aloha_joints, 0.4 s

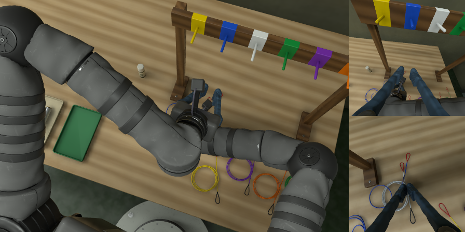R joints 88 3 -120 102 -155 86 -89, 507 51 32, 51 -2 -86, -3 -100 0, 1. L joints 128 19 -106 132 -142 101 85, 480 32 363, 76 3 -65, 4 -100 0, 17. Camera 178 -36 1142, 26 15 -95, 44 -90 -2
[2.240, 0.335, -1.858, 2.300, -2.472, 1.764, 1.488, 0.14, 1.540, 0.056, -2.087, 1.780, -2.710, 1.497, -1.554, 0.01]

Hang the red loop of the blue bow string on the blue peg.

[1.990, 0.432, -1.888, 2.164, -2.282, 1.546, 1.279, 0.14, 1.541, 0.056, -2.088, 1.781, -2.709, 1.497, -1.553, 0.00]
